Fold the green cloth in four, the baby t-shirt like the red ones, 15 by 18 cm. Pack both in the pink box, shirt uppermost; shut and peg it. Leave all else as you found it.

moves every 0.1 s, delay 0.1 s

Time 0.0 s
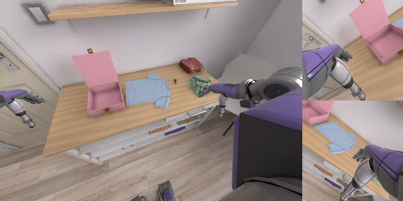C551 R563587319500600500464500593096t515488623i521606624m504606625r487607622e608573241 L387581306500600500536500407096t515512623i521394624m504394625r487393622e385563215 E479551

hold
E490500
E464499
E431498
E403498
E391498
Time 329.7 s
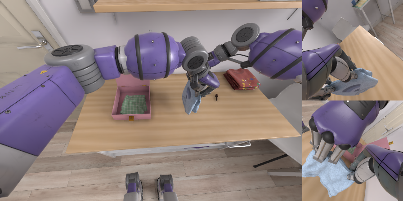C555 R550587346499599517400500494002t516535625i521552626m506552626r487547622e607541278 L552587321499599511400500493002t514463625i521447626m504446626r487450622e454538302 E495555

B501527500
B501532500
B500534500
B500531500
B500528500
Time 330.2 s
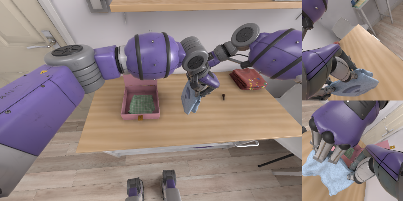C555 R550587346499599517400500494002t516535625i521552626m506552626r487547622e607541278 L552587321499599511400500493002t514463625i521447626m504446626r487450622e454538302 E495555

B501521500
B501514500
hold
hold
hold
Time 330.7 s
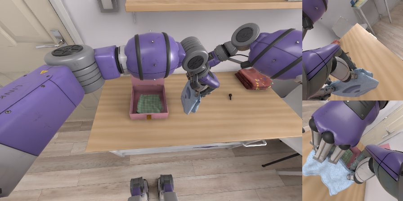C555 R550587346499599517400500494002t516535625i521552626m506552626r487547622e609541278 L552587321500599511400500493002t514463625i521447626m504446626r487450622e456538302 E495555

hold
hold
hold
hold
hold
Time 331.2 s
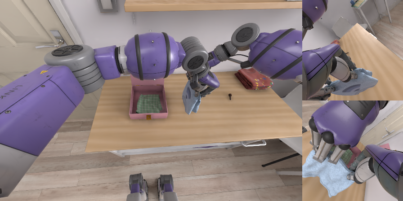C555 R550587346499599517400500494002t516535625i521552626m506552626r487547622e609541278 L552587321499599511400500493002t514463625i521447626m504446626r487450622e455538302 E495555

R500500500 L500500500
hold
hold
hold
hold
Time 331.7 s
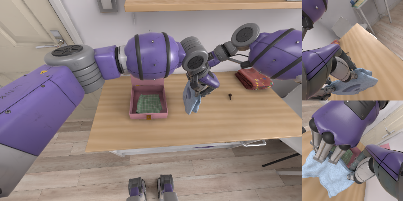C555 R550587346499599517400500494002t516535625i521552626m506552626r487547622e609541278 L552587321499599511400500493002t514463625i521447626m504446626r487450622e455538302 E495555

hold
hold
hold
hold
hold
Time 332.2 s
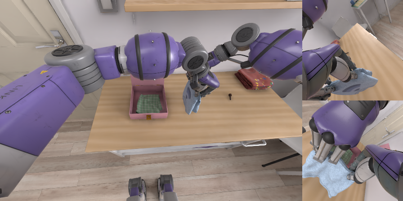C555 R550587346499599517400500494002t516535625i521552626m506552626r487547622e609541278 L552587321499599511400500493002t514463625i521447626m504446626r487450622e455538302 E495555

hold
hold
hold
hold
hold
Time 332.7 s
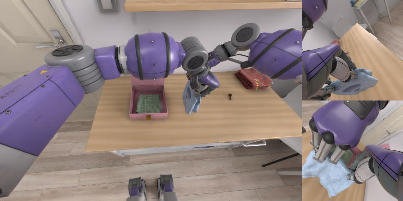C555 R550587346499599517400500494002t516535625i521552626m506552626r487547622e609541278 L552587321499599511400500493002t514463625i521447626m504446626r487450622e455538302 E495555

hold
hold
hold
hold
hold
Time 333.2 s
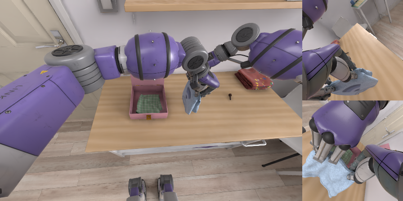C555 R550587346499599517400500494002t516535625i521552626m506552626r487547622e609541278 L552587321499599511400500493002t514463625i521447626m504446626r487450622e455538302 E495555

hold
hold
R499499500 L499499500
R493495500501500500500m499484491 L492494499
R486489499 L485489498
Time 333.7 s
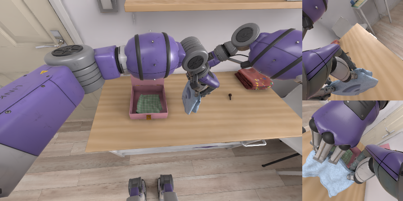C555 R550586346499599517400500494002t516535625i521552626m506552626r487547622e608541278 L551586321499599511400500493002t514463625i521447626m504446626r487450622e454538303 E495555

R481486498502501500500t506544476 L480486498501501500500
R480487498503501500500i497473486 L480487498
R479488499 L479488498
R478490499502500501500 L477489498500501501500
R476493499502501501500 L475493498
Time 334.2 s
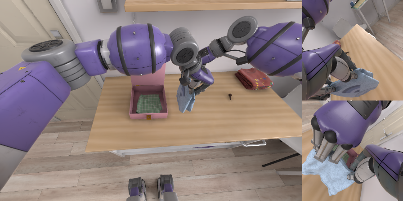C555 R540580345499598520400500495002t515535625i521552626m504552626r487547622e606540281 L541580321500599512400500494002t514463625i521447626m504446626r487450622e443535303 E495555

R473496498t506544475 L473496498
R470497498501500500500 L471498498500500500500e471497495
R469498498 L468498498
R467499499 L466498498
R465500499e483500517 L465499498
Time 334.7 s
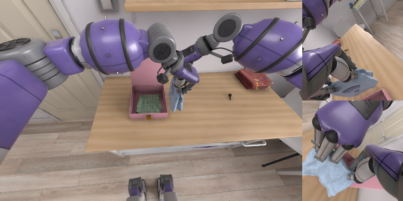C555 R525578344499597522400500495002t515535625i521552626m504552626r487547622e600541288 L526578320500599512400500495002t514463625i521447626m504446626r487450622e428534300 E495555

R461499499 L462499498
R461499499 L461499498
R459499498 L459499498e465497483
R460500499 L460499499
R459499499 L459499499
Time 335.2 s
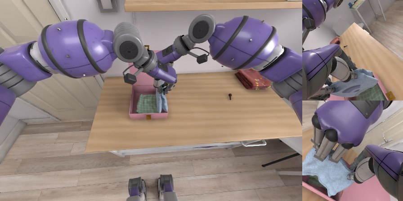C555 R505578343499598522400500495002t515535625i521552626m504552626r487547622e588542298 L506578319500599512400500495002t514463625i521447626m504446626r487450622e409534292 E495555

R460500499 L460500498
R460500499 L460500499
R460500499e468498515 L460500499
R461500499e470496513 L461500499
R462500499 L462501499
